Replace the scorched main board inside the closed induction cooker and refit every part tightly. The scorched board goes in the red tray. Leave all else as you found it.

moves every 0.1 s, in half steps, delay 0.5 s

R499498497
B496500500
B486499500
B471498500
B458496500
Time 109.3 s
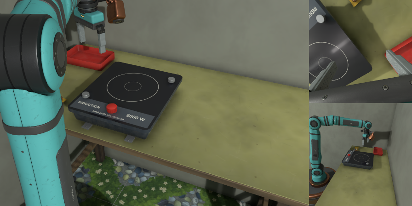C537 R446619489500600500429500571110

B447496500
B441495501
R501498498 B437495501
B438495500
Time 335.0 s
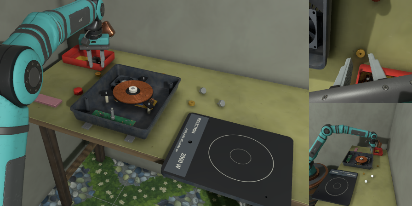C537 R443652513500600500400500495036

hold
hold
R499496497
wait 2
R499510497
R498526499
R498540499
R500540500
R501532498
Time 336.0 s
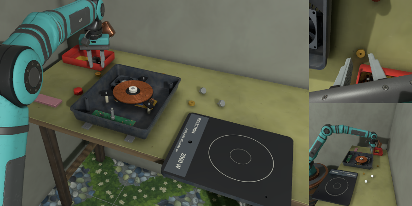C537 R443652513500600500400500495036

R501524498
R499512497
hold
hold
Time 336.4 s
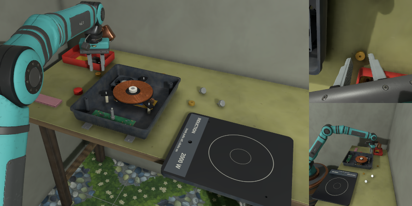C537 R443658513500600499400500495036

hold
R501498496502500501464
hold
hold
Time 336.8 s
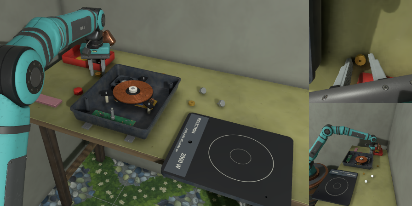C537 R443662513500600499400500495036

R499496497
R499490497
R499474497500496500500
R501454496500484500500
R503432488501460498500
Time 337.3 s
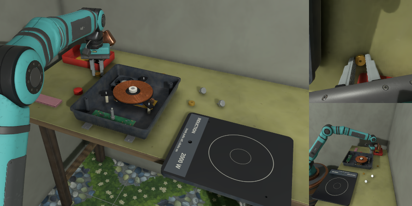C537 R443662513500600500400500495022

R507422477501436498500
R510426463500418500500
R517440453500412500500
R520460445500408500500
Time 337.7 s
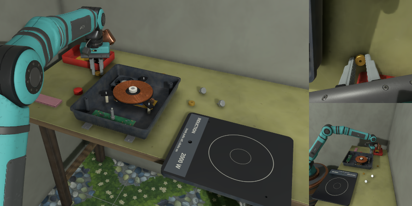C537 R443659513500600500400500492022

R520472439500408500500
R520482439500406500500
R520488439500408500500
R519494441500408500500
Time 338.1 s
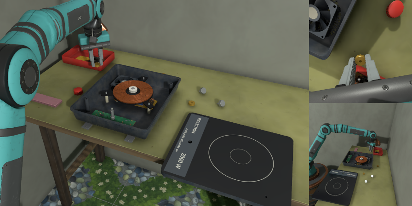C537 R444647509500600500411500455022

R519496441498408499500
R519498441498406499500
R520498439498406499500
R521496437500408500500
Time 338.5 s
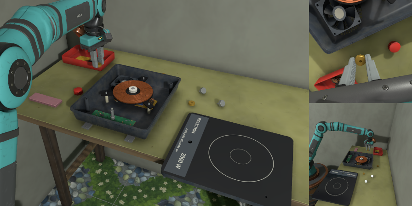C537 R448643497500600501456501410022

R522496435500408500500
R523498432500408500500
R525502428500410500500
R526506424500416500500
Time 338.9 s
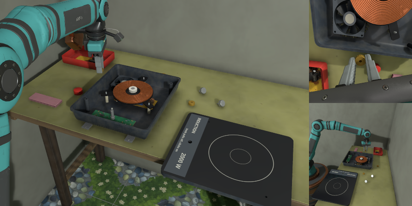C537 R451643488500600500505500400022

R522514434498430499500
R514522454498454499500
R507524477498476499500
hold
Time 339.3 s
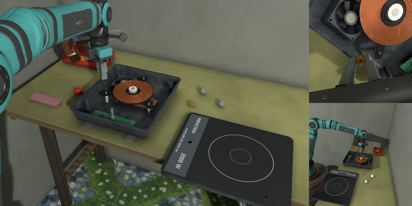C537 R455643477500600501559501419022

R500504496
hold
hold
hold
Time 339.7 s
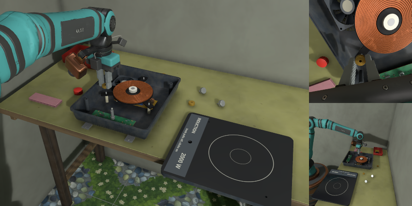C537 R458647467500600500585500448022

R501498498
R501500498
R501502498
R501506498
R501508498503500499500
R501510498
R501506498
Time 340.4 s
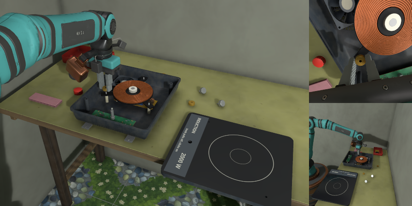C537 R459648466500600500586500450022

R501504498
R501502498
hold
hold
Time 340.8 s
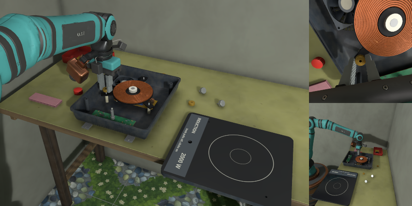C537 R459650466500600500586500450022

R501498498500544500500
R501498498500590500500
R501498498500624500500
R501498498500632500500
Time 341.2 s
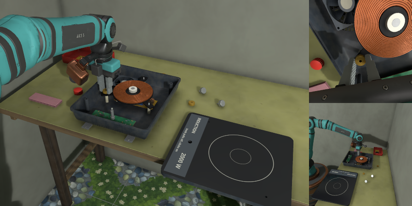C537 R458651466500600501586500450022

R501498498500632500500
R501498496502632501500
R501498496502632501500
R501498496502632501500
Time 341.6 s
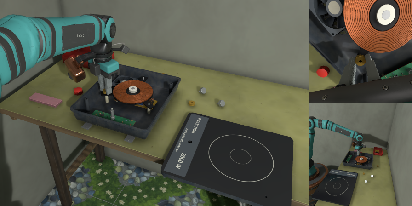C537 R458651466500600500566500425022

R501498498500632500500
R501498498500632500500
R501498498500632500500
R501498498502632501500
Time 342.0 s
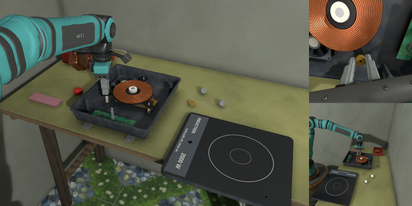C537 R458651466500600500480500402022

R501498496502632501500
R501498496502632501500
R501498496500632500500
R501498498500630500500
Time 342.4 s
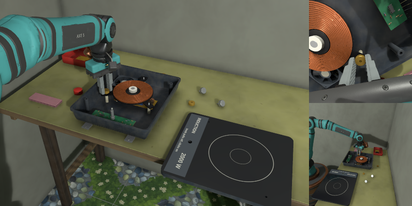C537 R458651466500600500415500447022

R501498498500630500500
R501498498500632500500
R501498498500632500500
R501498498500632500500
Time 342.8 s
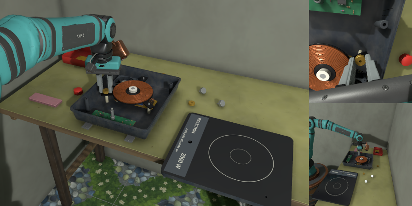C537 R458651466500600501401500516022

R501498496502630501500
R501498496502630501500
R501498496502630501500
R501498498499628502510
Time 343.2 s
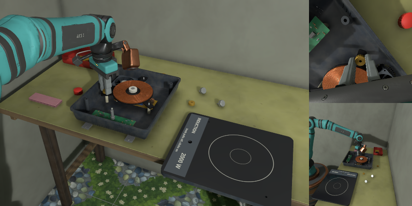C537 R458651466500600500444500583022

R501498498500596500509
R501498498500548500500
R499496497500480500500
R500496496500422500500
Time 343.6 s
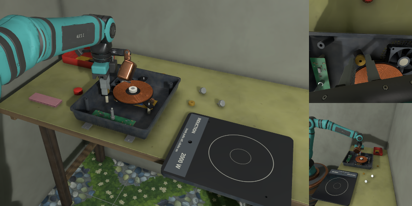C537 R458651466500600501532499595022

R501498498500384500500
R501498498500370500500
R501498498500368500500
R499496497500368500500
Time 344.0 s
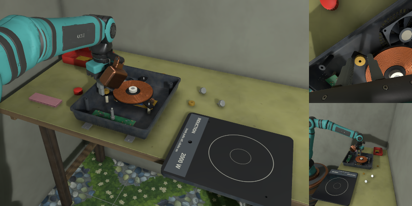C537 R459651466500600500564500577031

R499496497503368499500
R499496497503370499500
R501496496501370498500
R501496496500370500500
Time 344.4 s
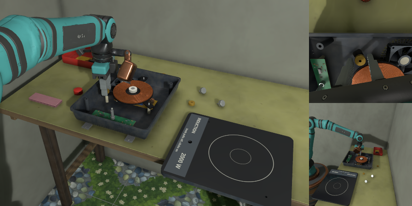C537 R459651466500600500505500600031

R501498498500368500500
R499498497500368500500
R499496497500368500500
R499496497500370500500
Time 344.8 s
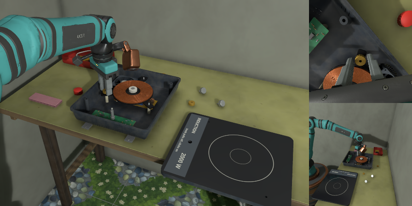C537 R459651466500600500424500565031

R501496498500370500500
R501498498500370500500
R501498498500368500500
R501498498500368500500
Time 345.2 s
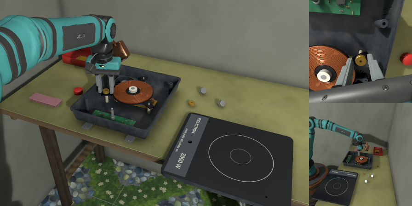C537 R459651466500600500400500499031

R501496498500368500500
R500496496500370500500
R500496496500370500500
R499498497500370500500
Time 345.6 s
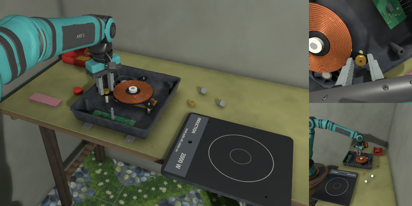C537 R459651466500600500432500427031

R501498498500368500500
R501498498500368500500
R501496498498396499500
R499496497498442499500
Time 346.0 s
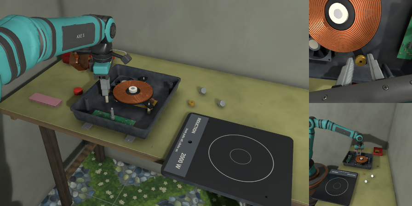C537 R459651466500600501507500400031

hold
hold
hold
R501496498502500501469
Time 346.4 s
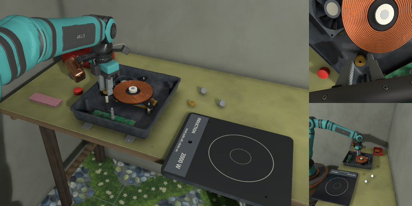C537 R459651466500600501582501443031

hold
hold
hold
R501498496500510500500
R501498496500550500500
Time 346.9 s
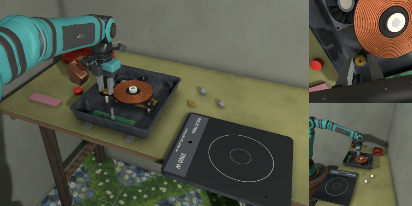C537 R459651466500600500587500450031

R501498496500592500500
R501498498500622500500
R501498498500630500500
R501498498500632500500
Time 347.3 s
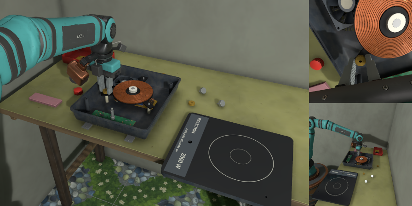C537 R459651466500600500586500449022

R501498498500632500500
R501498498500634500500
R501498498502634501500
R501498498502632501500
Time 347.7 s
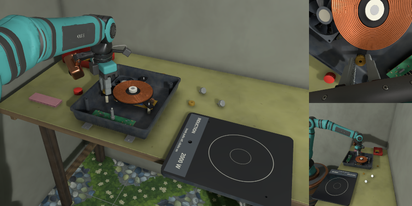C537 R459651466500600500538500408022

R501498498502632501500
R501498498500632500500
R501498498500632500500
R501498498500632500500
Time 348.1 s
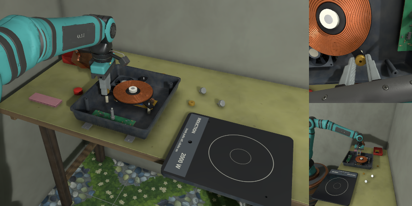C537 R459651466500600500459500409022

R501498498500630500500
R501498498500630500500
R501498498500632500500
R501498498500632500500
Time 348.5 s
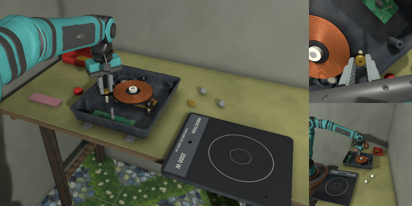C537 R459651466500600500405500468022

R501498498500632500500
R501498498500632500500
R501498498500632500500
R501498498500632500500
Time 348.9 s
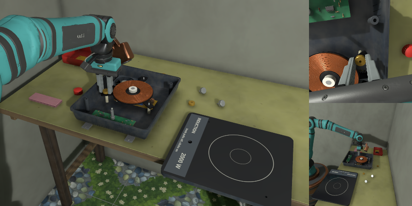C537 R458651466500600500407500537022

R501498498500630500500
R501498496502630501500
R501498496502626501510
R501498496500592500508
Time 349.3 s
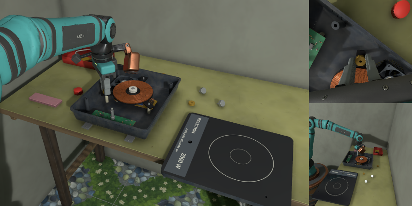C537 R458651466500600500464500593022

hold
R501496498500514500500
R501496498500496500500
R501496498500458500500
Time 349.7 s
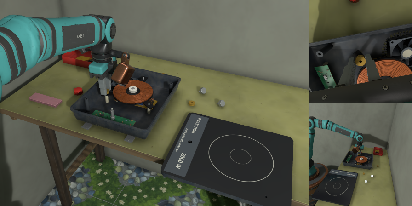C537 R458651466500600501552500586024

R499496497500414500500
R499498497500382500500
R499496497500372500500
R501498498503370499500
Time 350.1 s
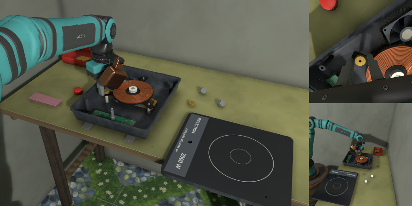C537 R459651466500600500569500573030

R501496498503368499500
R501496498500368500500
R499496497500368500500
R499498497500370500500
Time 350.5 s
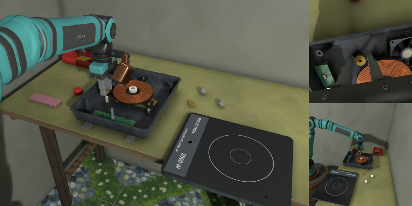C537 R459651466500600500513500599030

R499498497502370501500
R501496496501368498500
R501498498501368498500
R501496498500368500500
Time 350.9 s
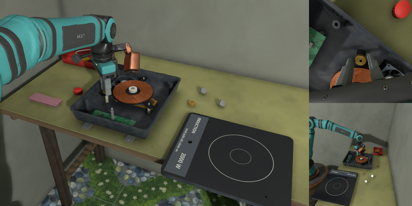C537 R459651466500600500445500583030

R499496497500370500500
R501496498500370500500
R500498496500370500500
R501498496500368500500
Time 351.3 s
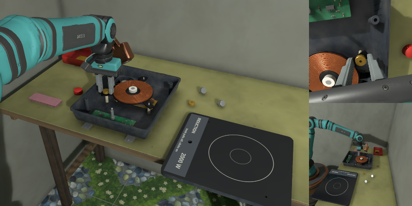C537 R459651466501600500400501507030

R501498498500368500500
R501496498500368500500
R499496497500370500500
R499496497500370500500
